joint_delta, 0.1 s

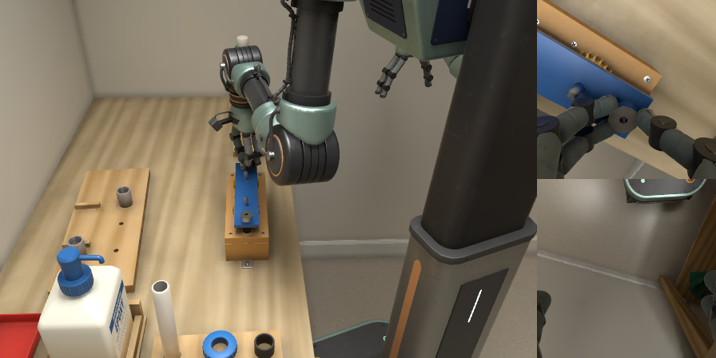R joints -1 -7 115 -8 -114 -93, 395 -212 188, 0 0 -100, 0 100 0, 126, tips 0 -75 146, 12 74 147, -12 74 147. L joints -17 8 116 8 -99 -168, 323 266 115, 0 0 -100, 99 15 0, 15, tips 0 16 145, 12 -16 146, -12 -17 146. Torso joints 872. Base. Camera -568 579 751, 74 -31 -59, -38 -93 1

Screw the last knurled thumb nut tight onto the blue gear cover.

R500499500499500500500i500500500m500500500 L500500501500499502502t500502500i500498500m500498500 B500500500
